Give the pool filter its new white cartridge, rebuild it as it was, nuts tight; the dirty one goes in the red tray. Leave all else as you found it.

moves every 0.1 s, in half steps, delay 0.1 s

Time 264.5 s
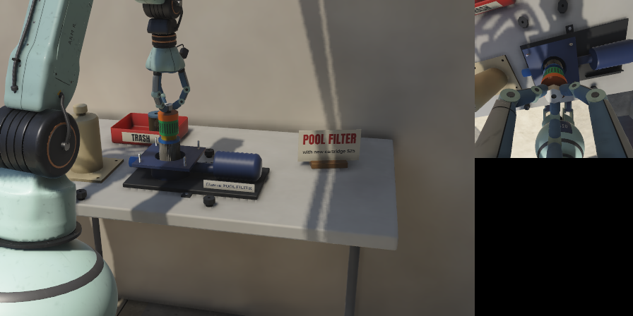C523 R455608602500600499554500416021t500481645i516509644m485511646e428508530

R502498504501534498500
R503498503500542500500
R503498503500546500500i474488484m524476479
R503498503500546500500
R503498503500530500500i473490483
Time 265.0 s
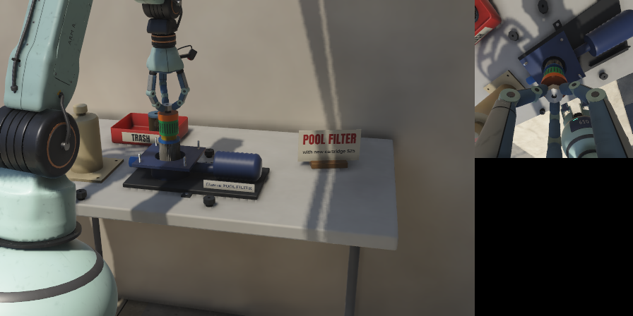C523 R455608602500600500523500403021t500481645i518508645m486510645e428508529

hold
hold
Rt500517491i478491488m518483486
R504496501t500506498i492497497m507494497
Rt500499500i501500500m499500500
R504496501t500497500i502502500m497501500
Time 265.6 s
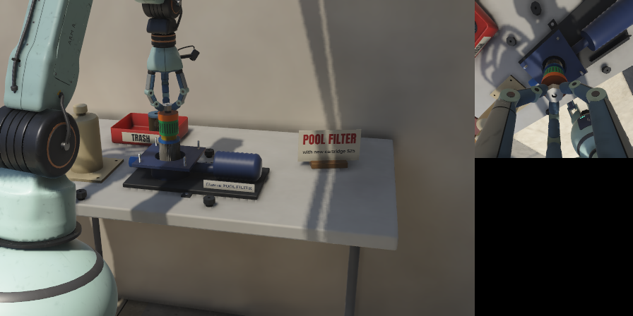C523 R455608602500600499515499401023t500481646i519508645m485509646e428508529

Rt500495500i503503500m496502500
Rt500494500i505505500m493504499
Rt500495501i503504501m492504500
Rm495503500
R500498500t500495501i503503501m495503501
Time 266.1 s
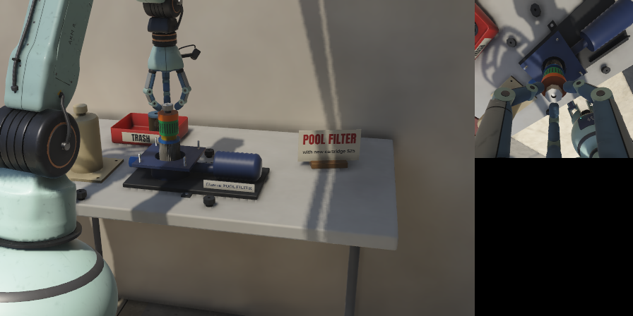C523 R455607602500600500514500401038t500473646i524512646m476514646e428508529

R500494500
R500490500
R500482500i502502500
R499474502500498500500
R493468502500488500500
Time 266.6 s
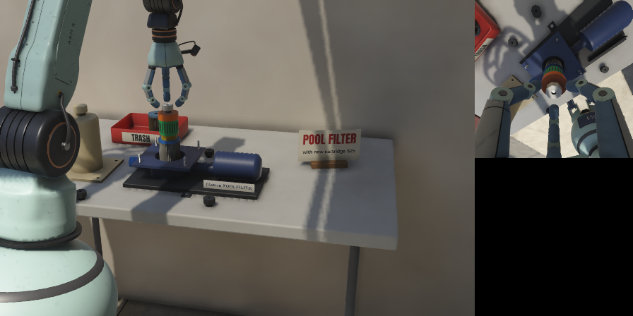C523 R455604602500600500514500401046t500469647i527515646m473516647e428507528

R483468504500478500500
R469476508500470500500
R457486510500464500500
R451496510500462500500
R448500511502462501500
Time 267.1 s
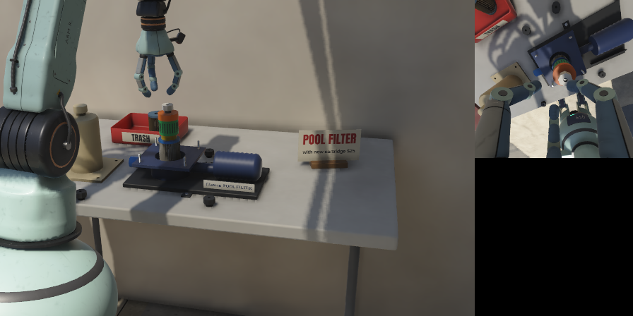C523 R448598604500600500539500408047t500469647i527516646m473516647e425506526

R448504511502464501500
R450506509500464500500
R450508509500464500500
R451508510499464502500
R451508510499464502500
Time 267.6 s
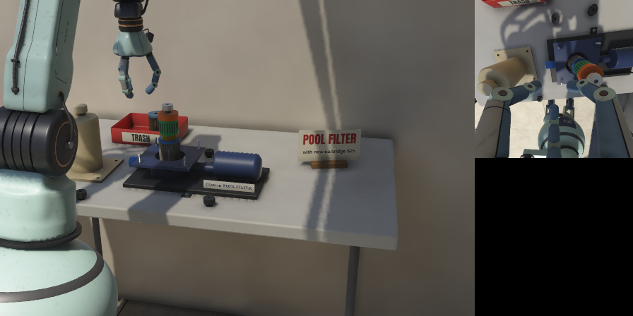C523 R434599606501600500568500426047t500469647i527516646m473516647e422505527

R450508512500462500500
R448506511502462501500
R450506509502464501500
R451506510500464500500
R451508510500464500500
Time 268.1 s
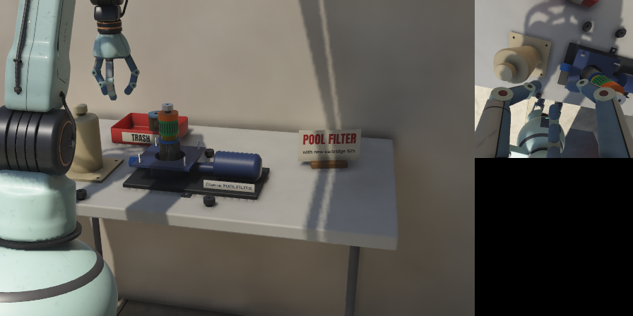C523 R420601609500600500589500454047t500469647i527516646m473516647e419506529

R448508511500464503500
R450506509500464503500
R451506510500464500500
R450508512500462500500
R448508511500462500500
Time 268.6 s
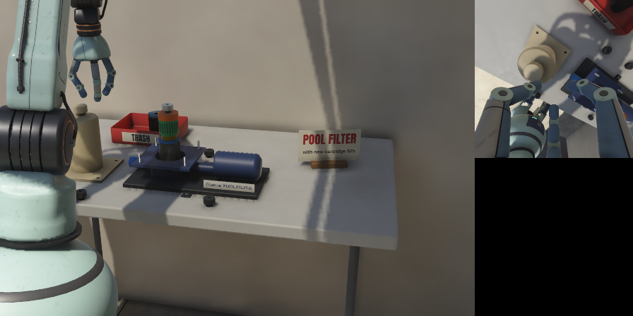C523 R407603612500600500599500487047t500469647i527516646m473516647e415508533

R451506510502464501500
R461504508502472501500
R475504505500482500500
R487502502500490500500
hold
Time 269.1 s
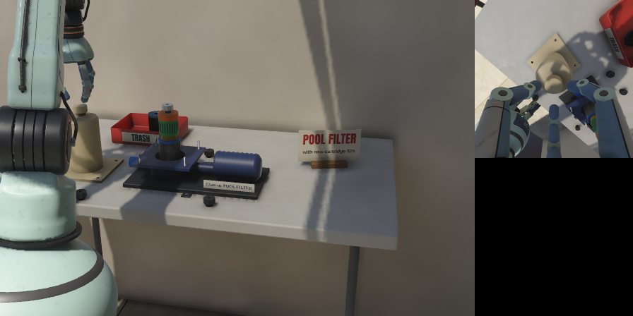C523 R397604615501600500599499513047t500469647i527516646m473516647e412509536

hold
hold
hold
R502514501
R503528503500502500500t500506500i496498501m504497500
R502534501
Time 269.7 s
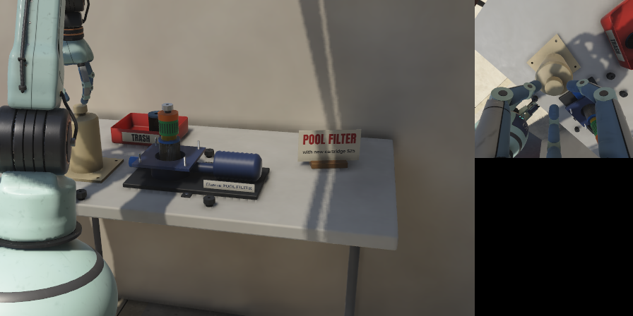C523 R397606615500600500599500514047t500469647i527516646m473516647e412510537

R500534500t500506500i496498500m505497500
R500522500t500506500i495497500m505497500
R500512500t500506500i495497500m505497500
Rt500501500i495497500m501500500
Ri495497499
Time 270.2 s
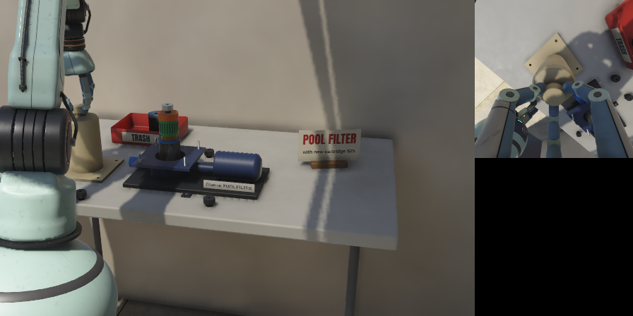C523 R397612615500600500599500513032t500477647i521512647m479512647e411511539

Rt500510496i489494495m511493495
Rt500519491i480488488m522487488
Rt500520491i479488488m523487487
Rt500518492i481489489m521488489
hold
R500494500m521487489
R500484500
R500470500t500518492i480488489m522486488
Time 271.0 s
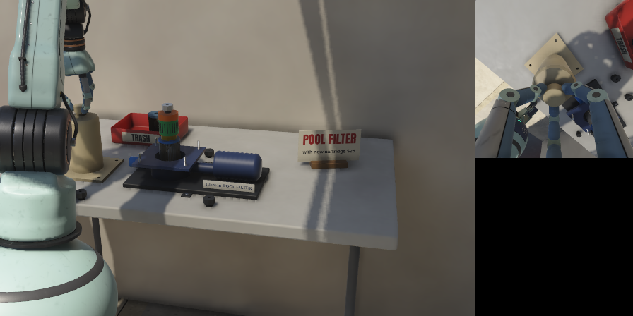C523 R397612615500600500599500513029t500479646i519511646m480512646e411511539

R503456500t500520490i477486486m525485485
R513434498t500522489i475485484m527483483
R525414495t500523488i473484483m528482482
R539404492
R548402491
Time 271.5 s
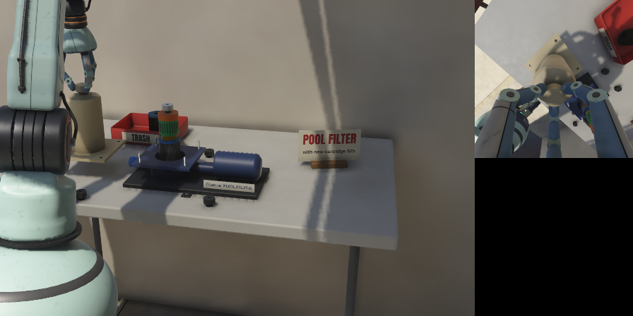C523 R399598614500600500599500513029t500479646i519511646m480512646e413508533

R553402491
R555404489
R562408487
R566412486
R574416485500502500500
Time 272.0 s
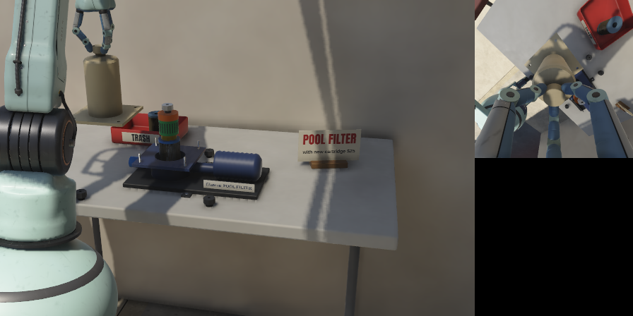C523 R416570611500600501599500513029t500479646i519511646m480512646e417504525

R580426485
R590438483
R597452481
R602468478
R602482478498502499500
